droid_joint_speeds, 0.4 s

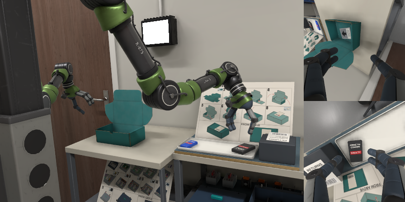R joints 24 24 80 -40 -99 -101, 536 -503 117, 0 1 -100, 37 93 1, 63, tips 0 -39 145, 12 40 146, -12 41 147. L joints 25 8 111 3 -105 -110, 512 312 177, 23 -60 -77, 10 80 -60, 79, tips 0 49 145, 12 -47 147, -12 -48 147. Torso joints 744. Base. Camera -515 -710 418, 85 50 -16, 50 -87 -6

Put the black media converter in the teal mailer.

[0.00, 0.00, -0.01, 0.00, 0.00, 0.00, 0.47, 0.000, -0.006, 0.000, 0.000, 0.003, 0.000, 0.000, 0.000, 0.000, -0.01, 0.00, 0.00, 0.00, 0.00, 0.00, 0.37, 0.000, 0.000, 0.000, 0.000, 0.000, 0.000, 0.000, 0.000, 0.000, 0.000, 0.000, 0.000, 0.000]
